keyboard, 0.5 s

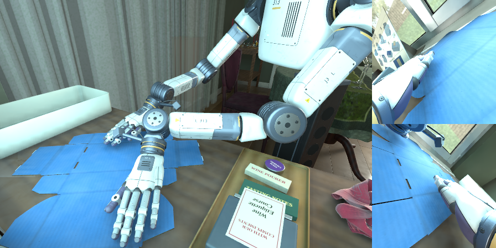R -180 393 576, -20 95 -23, -62 -31 -72, 28, tips 55 104 74, 27 141 100, 4 153 102, -18 145 98, -39 120 89. L -105 397 295, -3 95 -31, 10 31 95, 28, tips 56 -104 74, 26 -140 101, 5 -153 102, -18 -145 97, -39 -121 88. Camera 1099, 1 47 88, 100 -2 0

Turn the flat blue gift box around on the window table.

R> d10 f23 w5 ring 0 -1 1 L> a2 f29 e2 index 0 -1 -2 middle -1 -1 -1
